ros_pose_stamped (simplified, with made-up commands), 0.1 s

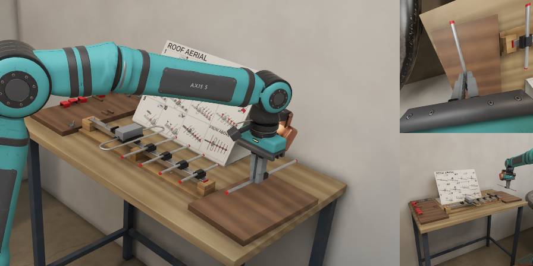R 718 154 110, 0 0 -100, -55 84 0, 6. Camera 337 -895 731, 19 89 -42, 98 -18 8
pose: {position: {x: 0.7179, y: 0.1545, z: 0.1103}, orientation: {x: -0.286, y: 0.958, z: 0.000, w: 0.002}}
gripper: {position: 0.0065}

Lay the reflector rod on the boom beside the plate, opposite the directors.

pose: {position: {x: 0.6758, y: 0.2000, z: 0.1483}, orientation: {x: -0.290, y: 0.957, z: 0.000, w: 0.002}}
gripper: {position: 0.0005}
